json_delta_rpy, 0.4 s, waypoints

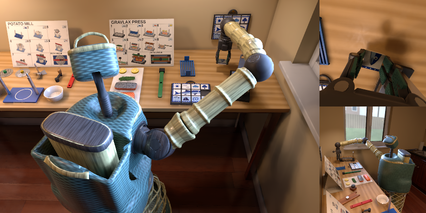R 830 -337 84, 0 -1 -100, 15 -99 1, 49. Base. Camera -516 -502 997, 64 29 -71, 38 -92 -4

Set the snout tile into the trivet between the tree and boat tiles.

{"arm": {"position": {"x": -81.9, "y": 13.6, "z": 0.4}, "rotation": {"roll": 0.3, "pitch": 0.1, "yaw": 30.2}, "grip": 0.35}}
